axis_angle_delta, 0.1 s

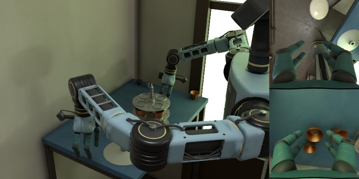R 371 -539 58, 14 -1 -99, 7 100 0, 59, tips 19 -38 131, 19 38 131, -19 38 131, -19 -38 131. L 552 149 202, 0 0 -100, 0 -100 0, 49, tips 19 33 131, 19 -32 131, -19 -32 131, -19 32 131. Base. Camera 247 927 825, 17 -88 -45, -98 -19 0

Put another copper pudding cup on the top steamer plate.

right position: 0.0 0.1 -2.1; rotation: 0.12 0.12 0.98 0.5; gripper: 3.6; thumb: 0.0 1.1 0.0; index: 0.0 -1.1 0.0; middle: 0.0 -1.1 0.0; ring: 0.0 1.1 0.0
left position: 0.0 0.0 0.0; rotation: -0.99 0.13 0.03 0.1; thumb: 0.0 -0.1 0.0; index: 0.0 0.0 0.0; middle: 0.0 0.0 0.0; ring: 0.0 0.0 0.0
base: 0.0 0.0 0.0
